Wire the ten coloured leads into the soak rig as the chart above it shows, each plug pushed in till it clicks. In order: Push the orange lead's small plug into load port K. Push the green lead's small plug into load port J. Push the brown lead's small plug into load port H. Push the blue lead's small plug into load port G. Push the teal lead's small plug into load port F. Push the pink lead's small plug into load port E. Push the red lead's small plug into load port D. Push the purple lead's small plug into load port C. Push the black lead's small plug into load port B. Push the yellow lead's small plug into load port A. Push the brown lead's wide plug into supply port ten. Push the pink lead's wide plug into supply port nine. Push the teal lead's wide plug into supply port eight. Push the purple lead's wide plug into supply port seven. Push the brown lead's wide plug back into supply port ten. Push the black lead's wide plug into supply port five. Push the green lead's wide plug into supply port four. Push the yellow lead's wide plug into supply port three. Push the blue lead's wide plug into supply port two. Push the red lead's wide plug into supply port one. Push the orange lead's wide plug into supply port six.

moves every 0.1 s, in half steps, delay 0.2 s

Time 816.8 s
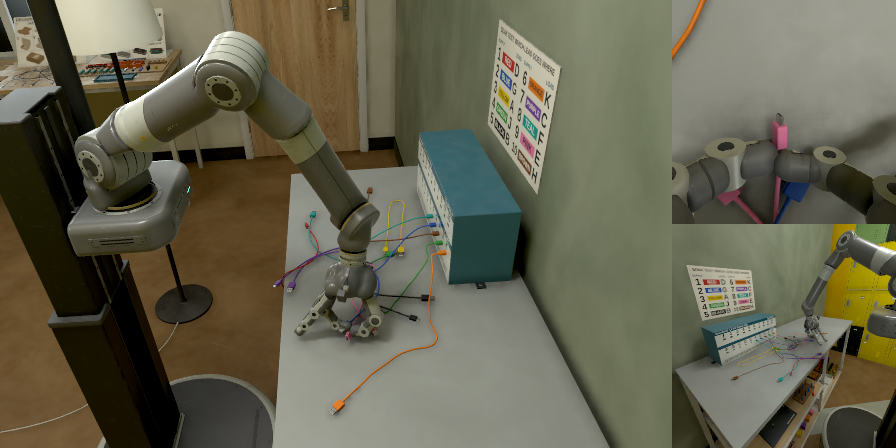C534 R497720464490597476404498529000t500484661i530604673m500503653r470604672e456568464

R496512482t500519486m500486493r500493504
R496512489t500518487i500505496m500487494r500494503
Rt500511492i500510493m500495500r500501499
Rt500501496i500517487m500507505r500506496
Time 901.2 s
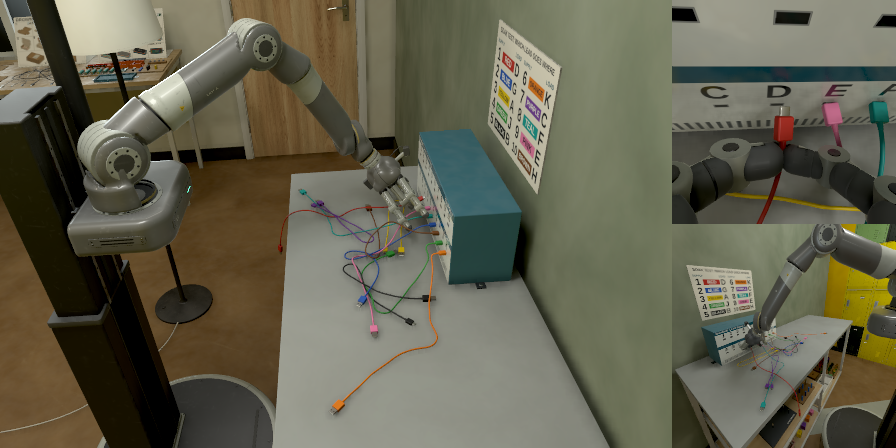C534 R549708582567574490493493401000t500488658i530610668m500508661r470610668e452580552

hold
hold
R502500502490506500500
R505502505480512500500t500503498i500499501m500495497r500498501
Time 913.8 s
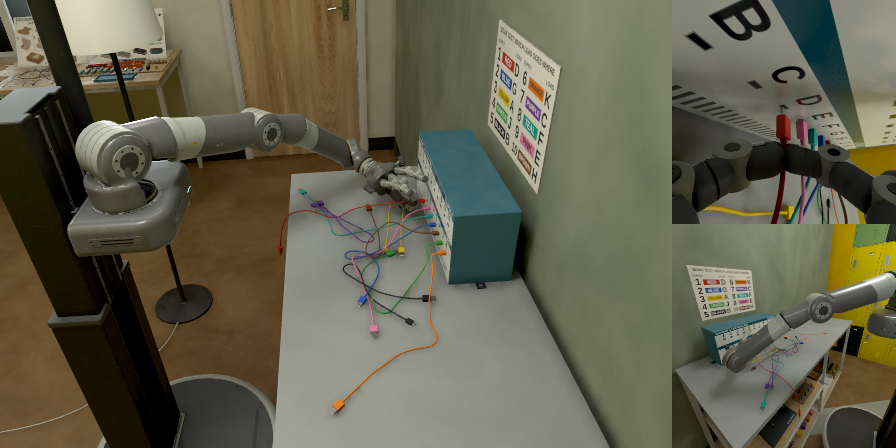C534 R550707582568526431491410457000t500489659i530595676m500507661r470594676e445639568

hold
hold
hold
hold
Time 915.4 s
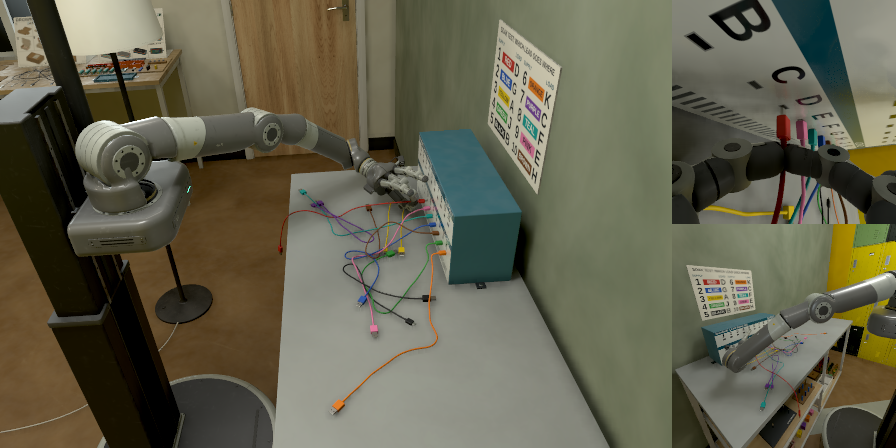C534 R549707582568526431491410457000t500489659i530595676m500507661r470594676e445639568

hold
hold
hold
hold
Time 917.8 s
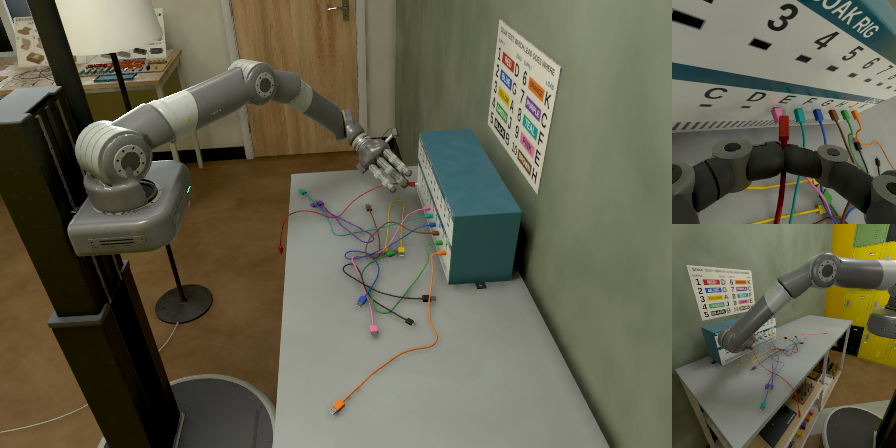C534 R543694586563544436468440427000t500489659i530595676m500507661r470594676e443607571

R499454513531500481500
R501446514529492483500
R503440514526484486500
R505436513522478489500t500515490i500499500m500477484
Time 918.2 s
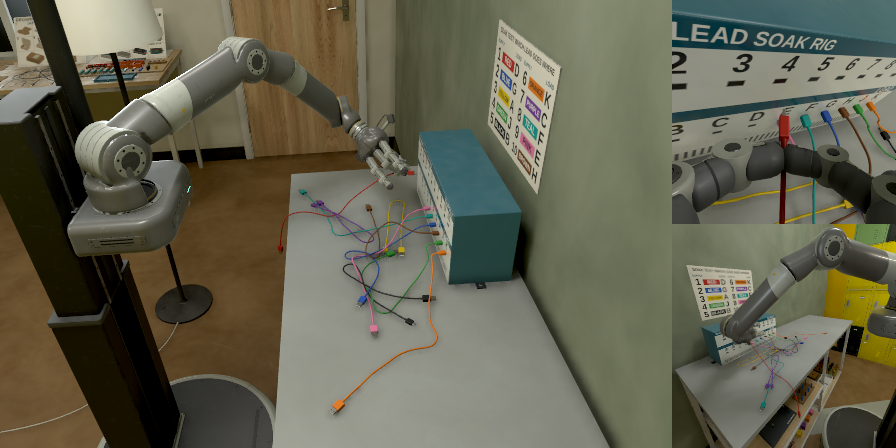C534 R542685589568549446459464416000t500489659i530595676m500507661r470594676e440591570

R508438510519472492500t500512492i500497501m500482488r500498501
R512440510515470493500t500509494m500486492r500497501
R517440513513468493500i500499500r500498501
R526442515513468493500i500501500r500501500
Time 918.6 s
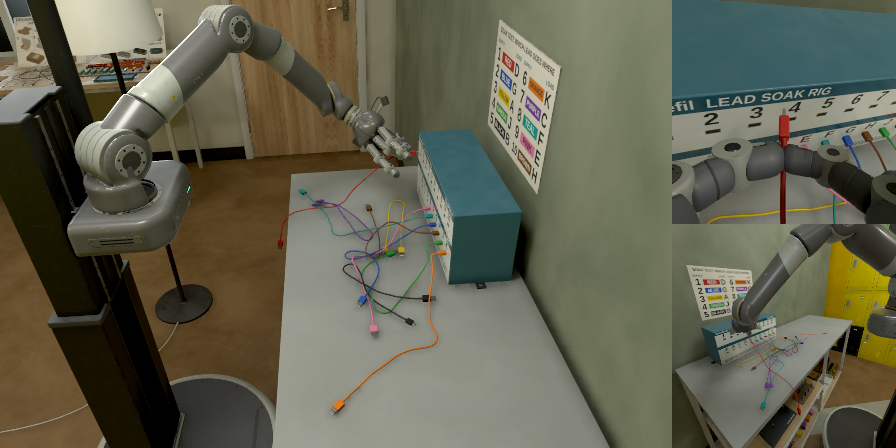C534 R544672593580550467472483406000t500489659i530593677m500507661r470594676e434572565

R542448515513470493500t500511493i500502499m500484490
R557456516510472492500t500512492m500482488
R569468516506476490500t500514491m500480486
R575478517504482491500t500515489i500501500m500478484
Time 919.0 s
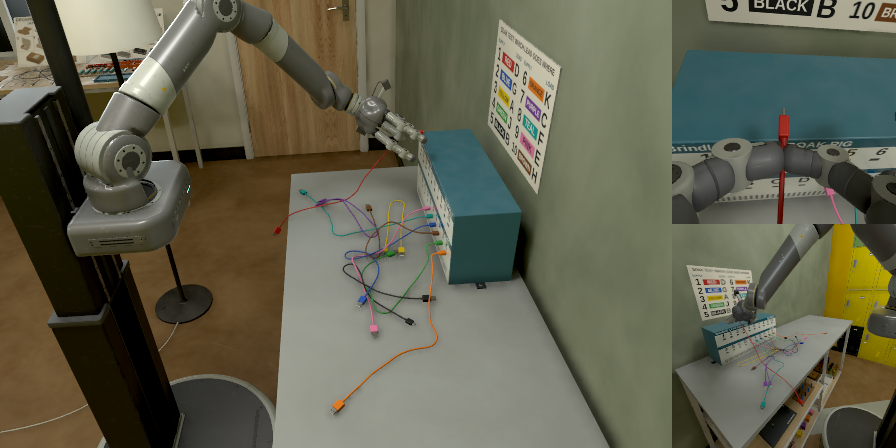C534 R550659597588548492494494400000t500489659i530593677m500507661r470594677e431560558

R573482515505488493500t500516488m500476482
R566482512503490495500
R555484511501492496500
R544488507502494498500t500516489
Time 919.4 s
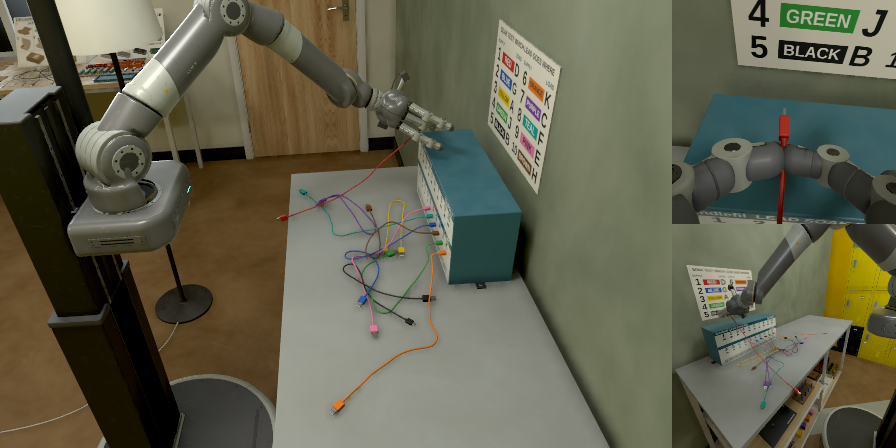C534 R563654600590543505507497400000t500489659i530594676m500507661r470594677e437563555

R525494503
hold
Rt500515490i500499500m500477485
R500500500500500498500t500512492i500497501m500482489r500498501
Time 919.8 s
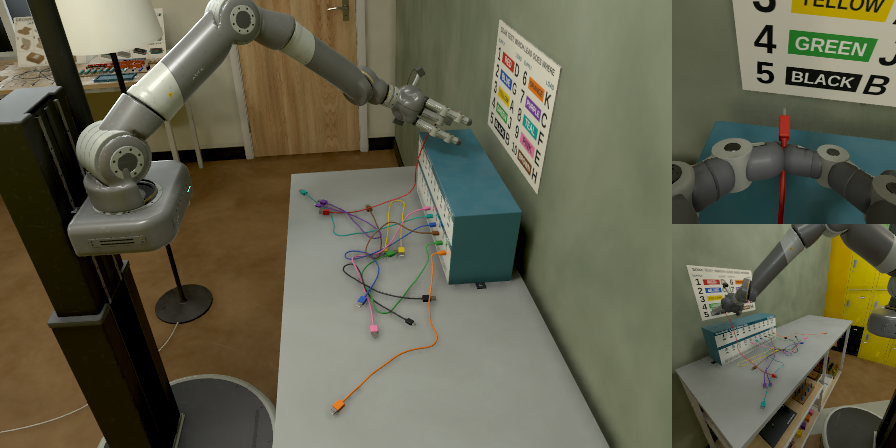C534 R575651602590542510512498401000t500489659i530595676m500507660r470594677e442567554

Rt500508495i500497501m500487493r500497501
R500500500i500499500r500499500
Ri500501500
Rr500502499
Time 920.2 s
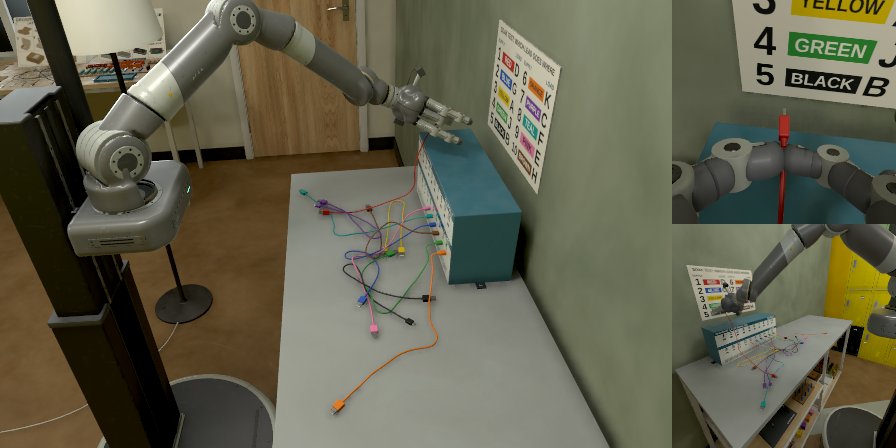C534 R575651602591541510512498401000t500489659i530592677m500507661r470593677e442567554

Ri500502499
R500500500
R492498500500498502500
R476494501499492506500r500501499
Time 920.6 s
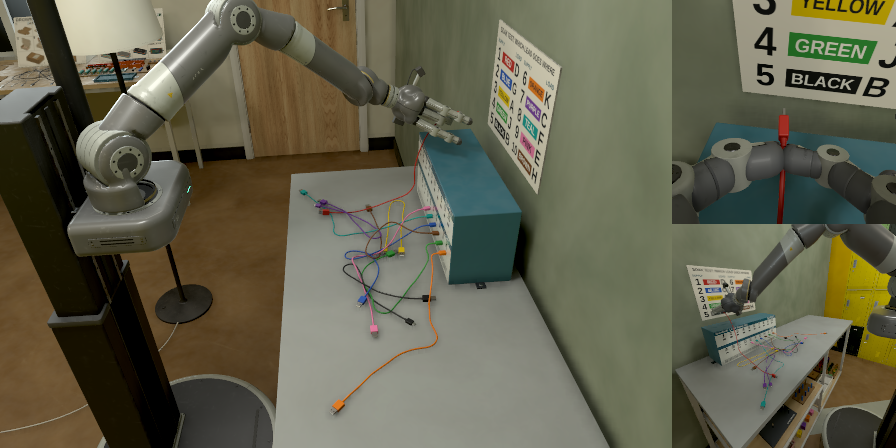C534 R575651603591541510512498401000t500489659i530594677m500507661r470593677e442567554

R455490500498486511500
R438488499495482515500t500509494m500487492
R429490501494476518500t500511493m500484490r500501500
R427494503494470518500t500512492m500482488
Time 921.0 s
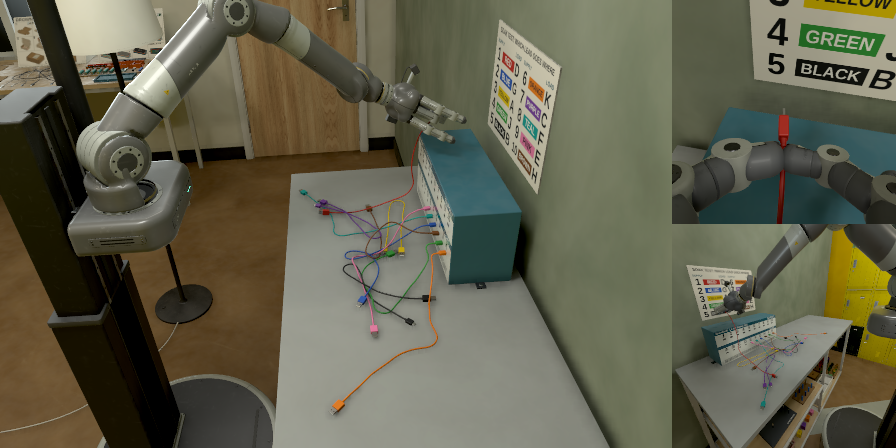C534 R567650603587546516520498402000t500489659i530594676m500507661r470594676e439561551

R427500503493468516500t500514491m500480486
R431504503493468516500t500515489m500478484
R434508506493466514500t500516488m500476482
R441514509492464512500
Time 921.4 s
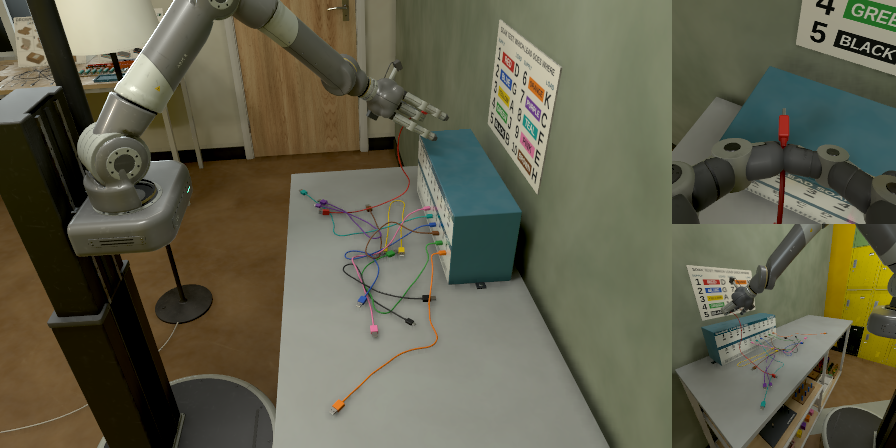C534 R551649604576557532541496409000t500489659i530594676m500507661r470595676e435549540

R447518511492464512500
R450522515492464512500
R453526518492464510500
R455532520491464508500
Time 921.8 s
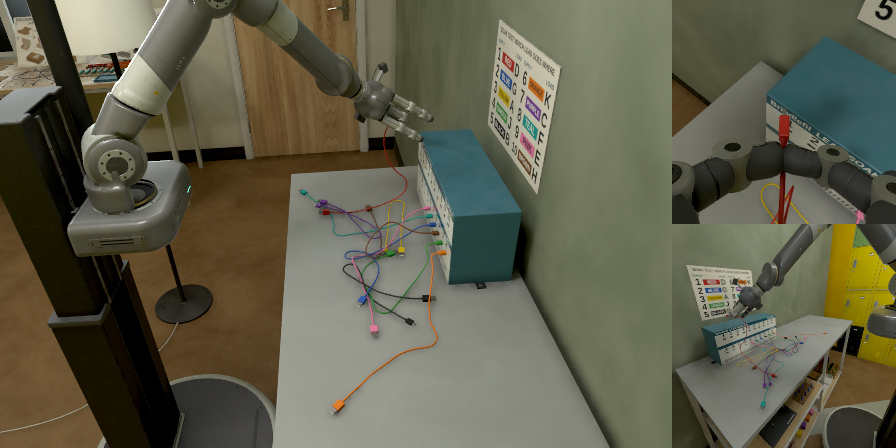C534 R538652607561565546563495423000t500489659i530594676m500507660r470595676e437545527

R460534521491464508500
R462538523491464506500
R462540524491464506500
R465542526491464506500
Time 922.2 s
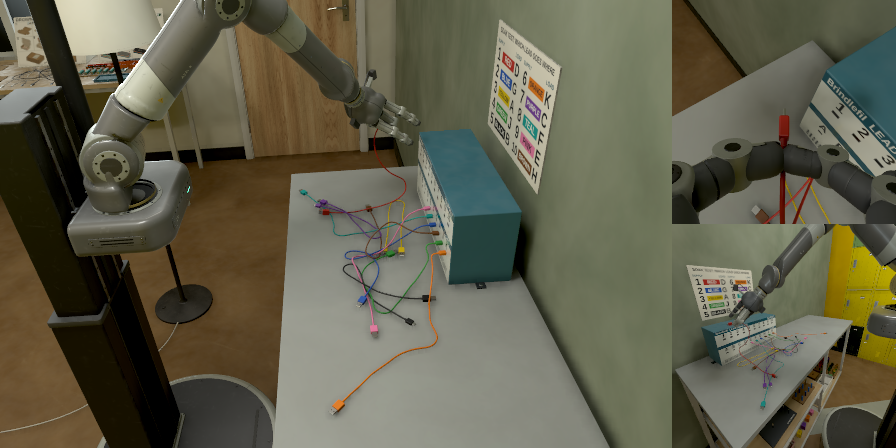C534 R527660612544572555582494443000t500489659i530594676m500507660r470595676e444547519

R465544528491464504500
R465546528491464504500
R464550532490464502500
R466554534490466500500
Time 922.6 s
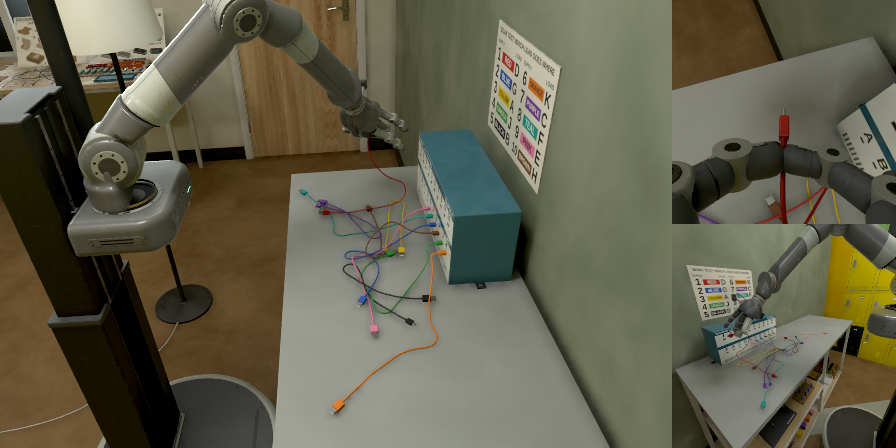C534 R519670618526577558594493468000t500489659i530594676m500507660r470595676e451554517

R467560538488466501500m500476483
R468566542488466501500
R468572544487468499500
R471576547487470497500
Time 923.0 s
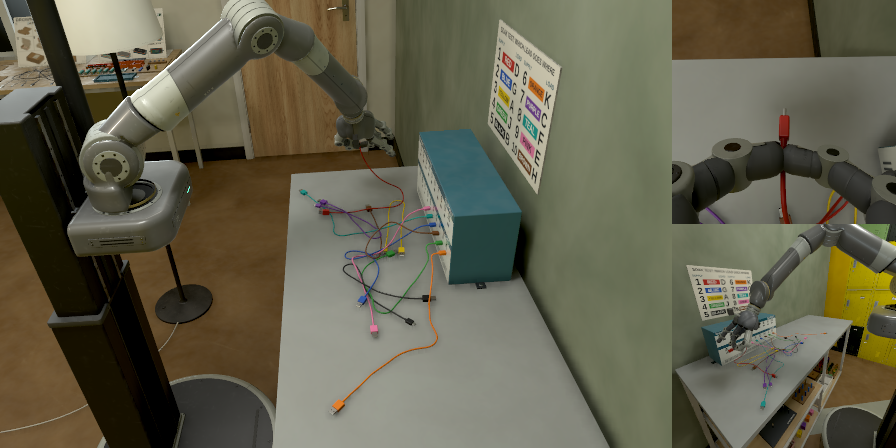C534 R511682626509582556600492495000t500489659i530594676m500507660r470595676e457564523

R474578549487472495500
R476580548486476493500
R477578546486478493500
R480572539488482492500
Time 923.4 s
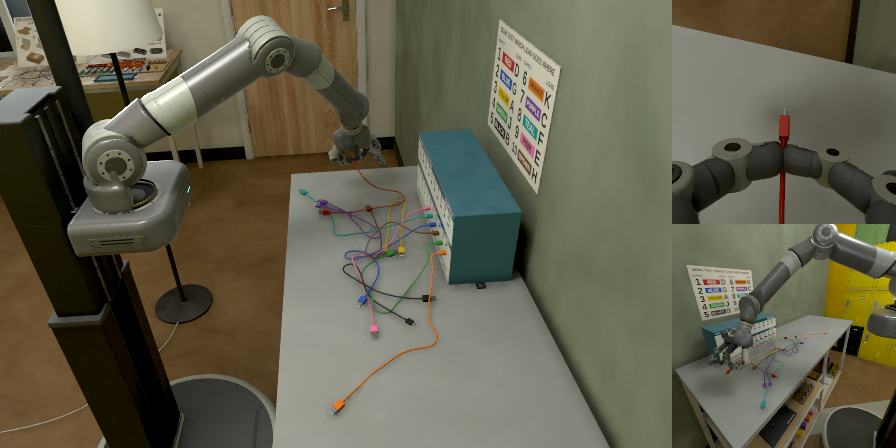C534 R504700636499588548598490519000t500489659i530594676m500507660r470595676e460578536

R487562534490488492500
R489552527490494494500
R489542523493496495500
R492530518495498495500t500515490m500478485r500499500
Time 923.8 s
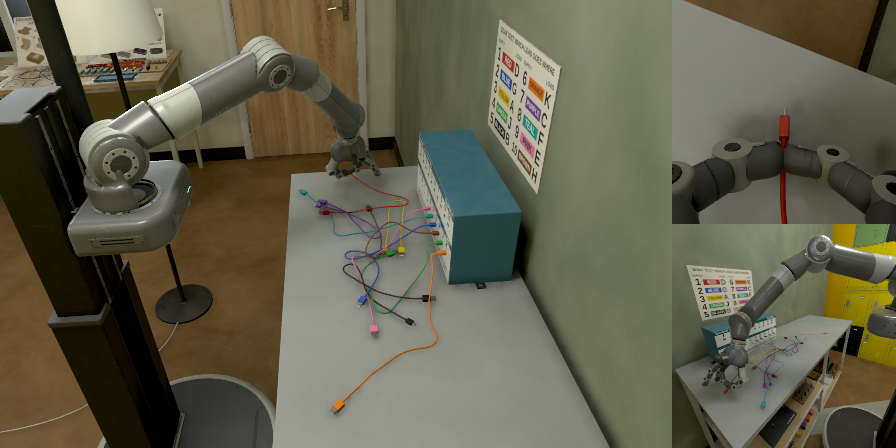C534 R500716645498592540594488532000t500489659i530594676m500507660r470595676e458591550

R495520513t500514490i500501500m500479486r500501500
R495510507t500507494i500512494m500489492r500506497
Rt500497498i500522488m500503498r500515492
Rt500492500i500522486m500510500r500517490
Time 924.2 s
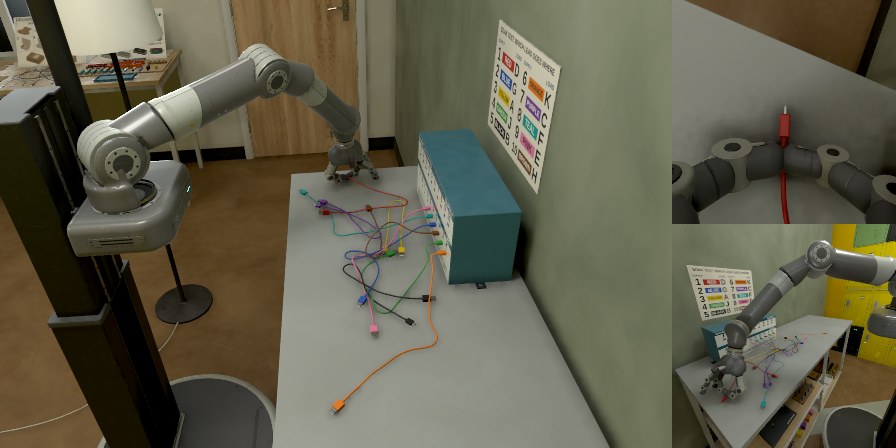C534 R499721648500593537593486534000t500489659i530595676m500507660r470597675e455597557

Rt500492500i500516489m500511501r500515491
Rt500493500i500511491m500509501r500516488
Rt500497499m500503500
Rt500500499
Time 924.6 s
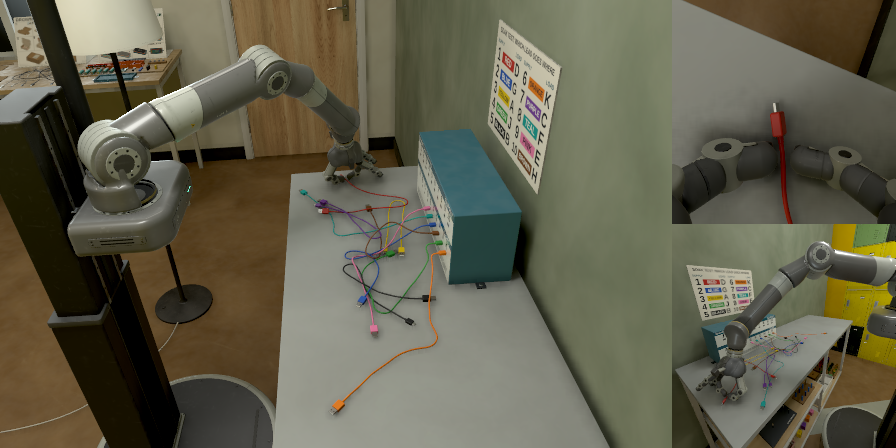C534 R499722648500593537593487534011t500482658i530620661m500516660r470615665e455598558

Rt500501500m500498500r500503497
hold
R500496498i500502498
R501490496
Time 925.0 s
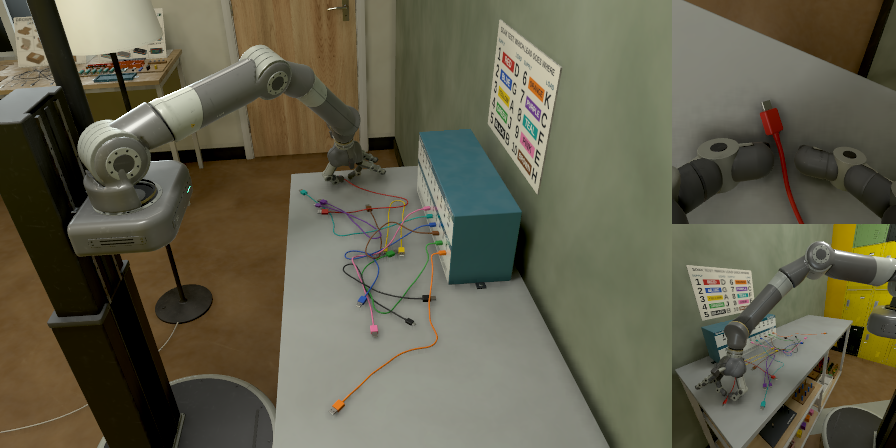C534 R499722648500593537593487534013t500481658i530623658m500517660r470624657e455598557

R505484493496500501500
R506480489491500506500
R507480484486500509500
R511484475484502510500
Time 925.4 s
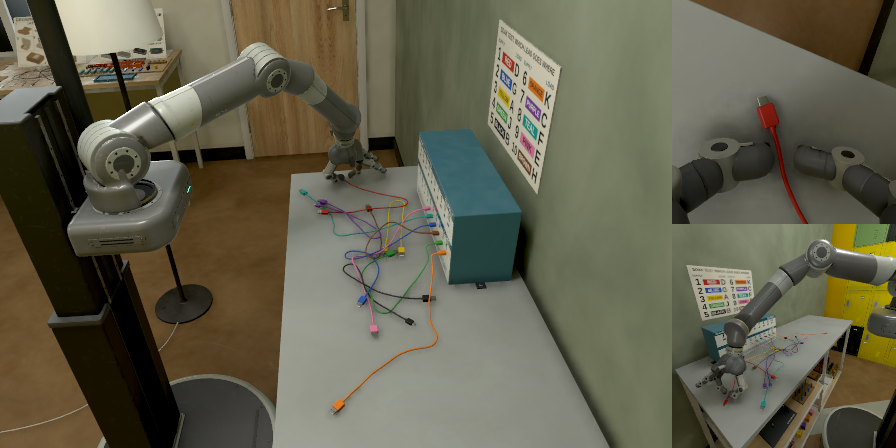C534 R499719647499594535593488534012t500481658i530623659m500517660r470624657e454597557

R509486476488502509500
R507492486493500504500
hold
hold
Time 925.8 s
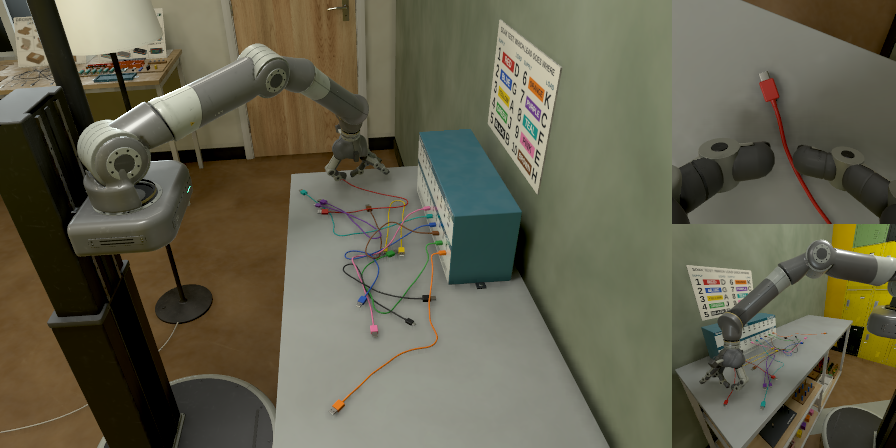C534 R501716642493596526594498534012t500481658i530623659m500517660r470624657e454597558

hold
hold
hold
R498502500
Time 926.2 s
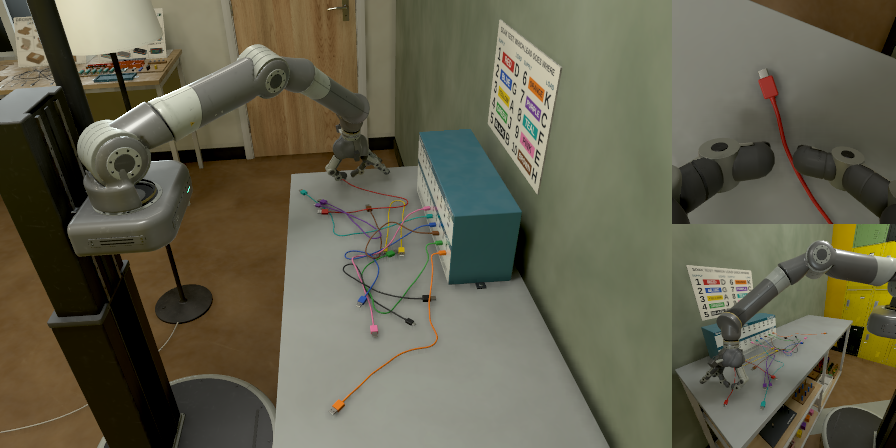C534 R501716642493597525594498534012t500481658i530623659m500517660r470624657e454598559

hold
hold
R500500498
hold
Rt500502500i500502498m500497500
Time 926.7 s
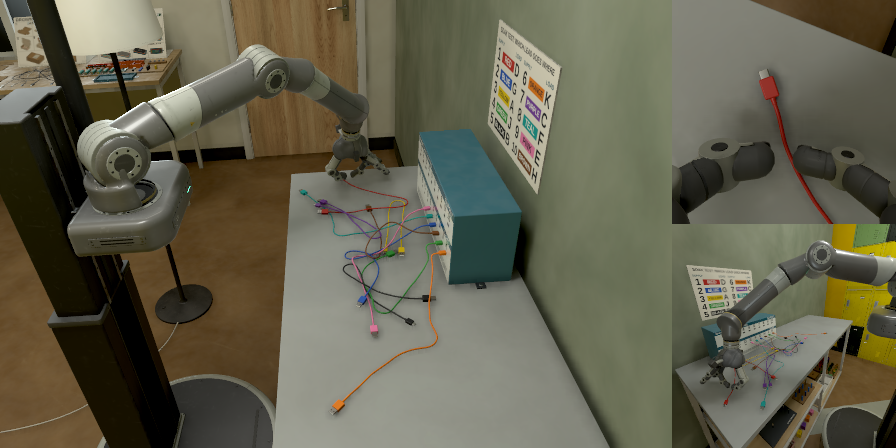C534 R501716642493597525594498534012t500481658i530623659m500517660r470624657e453598559

R497502507500488500500t500502499i500501499m500497498r500499501
R495508513500476500500t500501500i500502498m500498500r500501500
R492512518500470500500t500502499i500502498m500497499r500499501
R492510518500468500500t500501500i500503497m500500501r500501500
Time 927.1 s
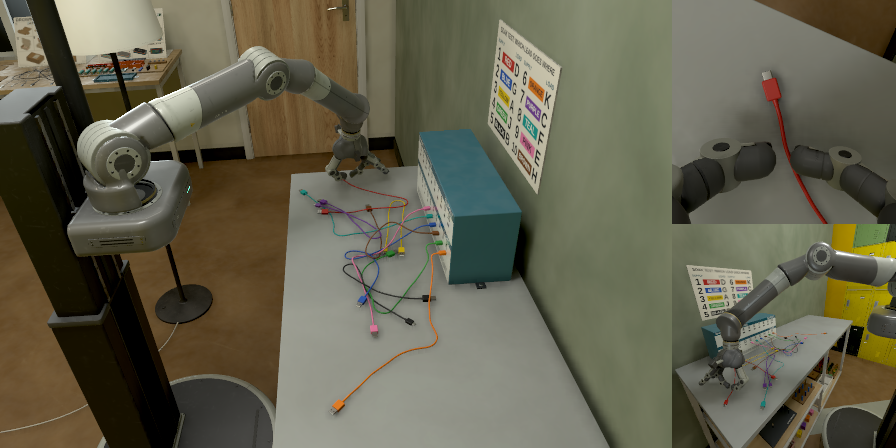C534 R501717643492597524592498540009t500482658i530622659m500514659r470624657e454599559

R491510516500468500500t500502499i500502498m500497499r500499501
R491512516500470500500t500501501i500504496m500501501r500500499
R491514514500480500500
R494518510500492500500r500503497
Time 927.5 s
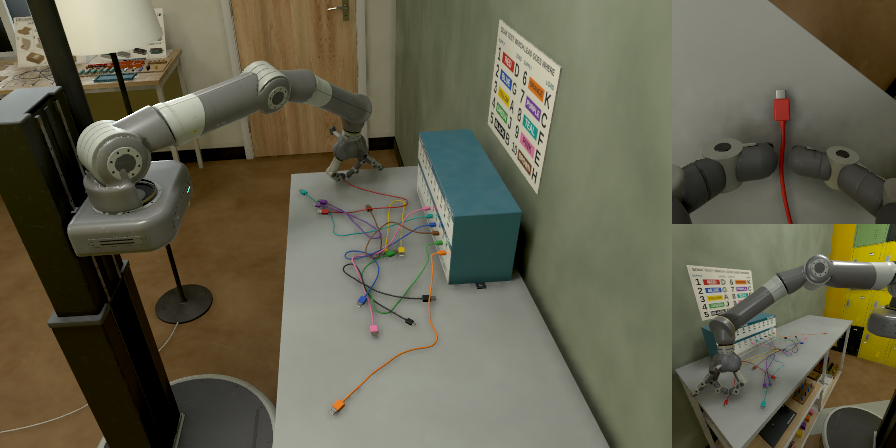C534 R499719647486597521579498561006t500483657i530621660m500513659r470624658e453608562

R497516505
R500514500
R500508500r500503498
Rr500503498
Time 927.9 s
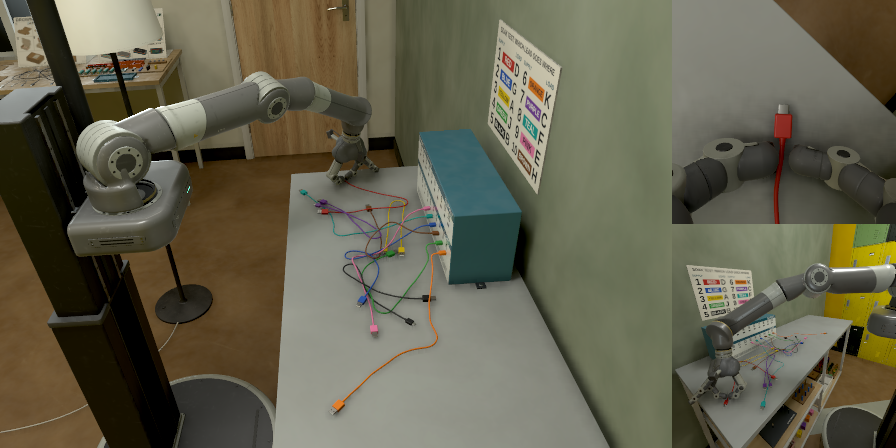C534 R497723649485597520575498566006t500484658i530621660m500514660r470622660e452616564

Rr500503497
Rt500502500i500503497m500497500r500501498
Rt500505500m500495500r500499500
Rm500495500
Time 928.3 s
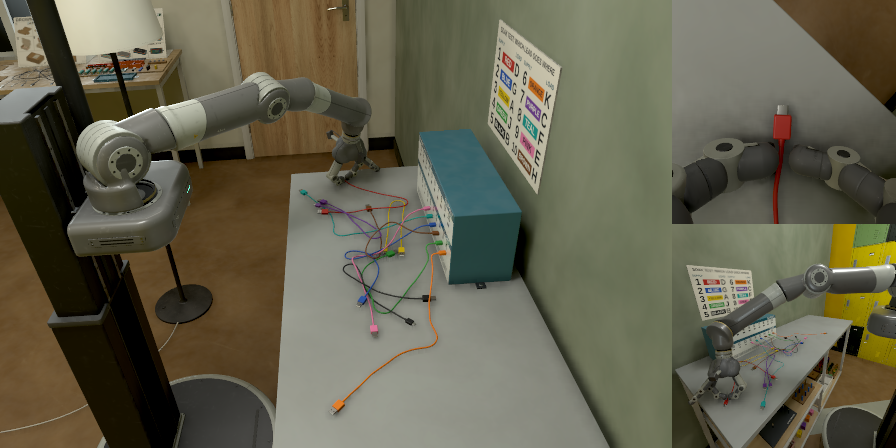C534 R498723649485597521575498566006t500484658i530621660m500514660r470625657e452616564

Rt500504500i500504496m500495500r500501499
Rt500504500m500495500
R498498498t500504500m500494500
R497492497t500502500m500498499
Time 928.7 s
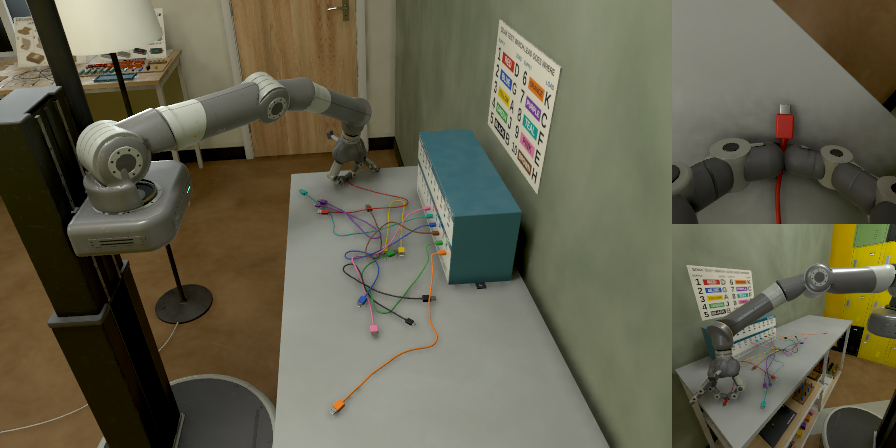C534 R498723649485597521575497566000t500488658i530620661m500509661r470623659e452616564

R498484498t500505496i500504497m500490494r500501499
R500476500t500511492i500500499m500481487r500498502
R500480500t500513491i500495504m500478485r500494505
R500492498t500510494i500492506m500483490r500491507
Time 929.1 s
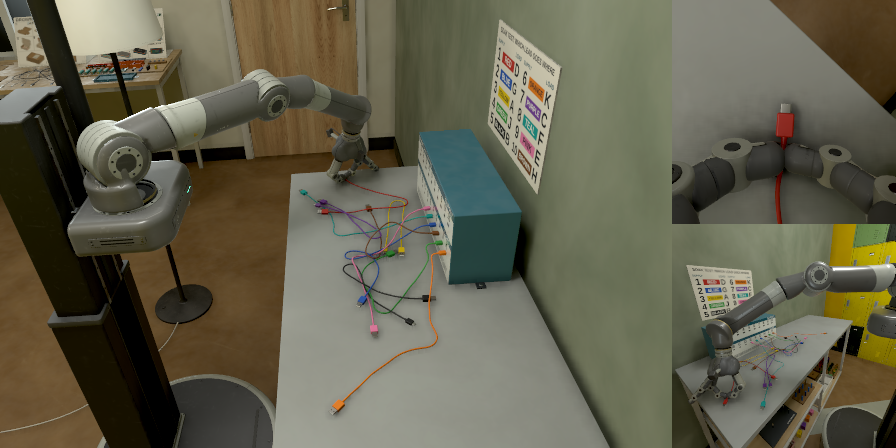C534 R497721649485597521575498566000t500489659i530621660m500508662r470621660e452614564

Rt500508495i500492506m500487492r500490507
Ri500492506r500493505
Ri500492505r500493505
Ri500492505r500493504
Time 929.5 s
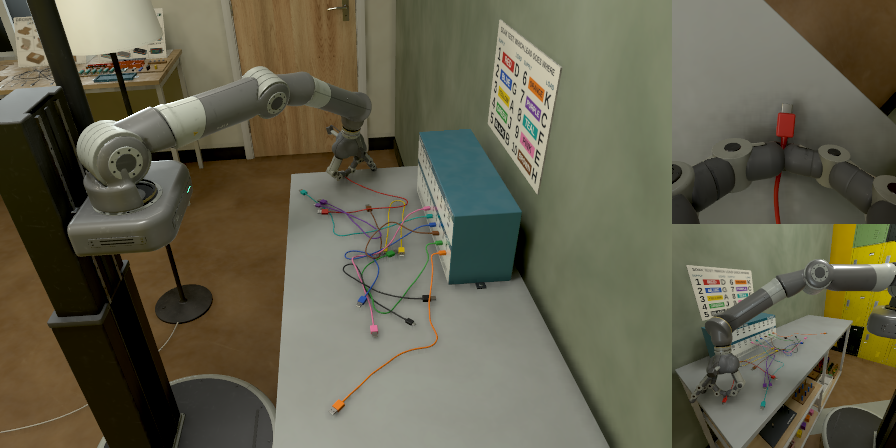C534 R497719649485597520575498566000t500489659i530613666m500508662r470611668e452612564

R500504500i500493504r500496502
R500512500i500493504
R500518500i500494503r500496502
R500520498t500509494i500495502m500485490r500494503
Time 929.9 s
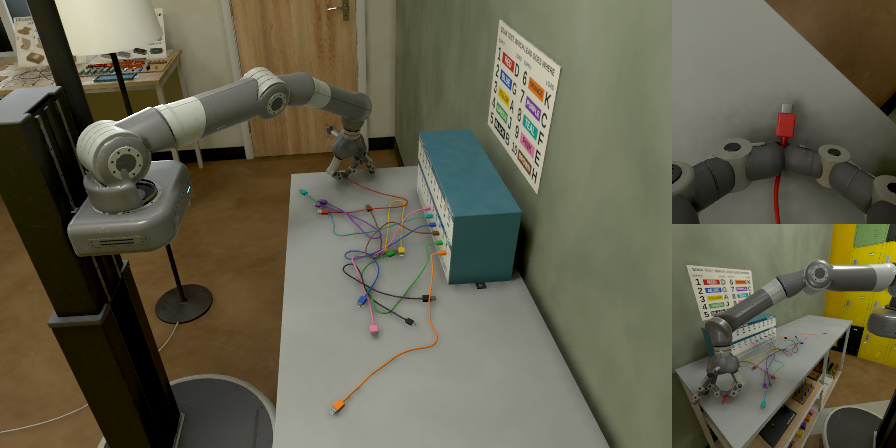C534 R497719649485597520575498566000t500489659i530604672m500508662r470605672e452613564

R500522498t500508495i500499500m500487492r500496502
R497520497t500502497i500511494m500495495r500506497
R497520495t500495499i500516490m500505498r500511494
R497518497t500492499i500520486m500508498r500517488
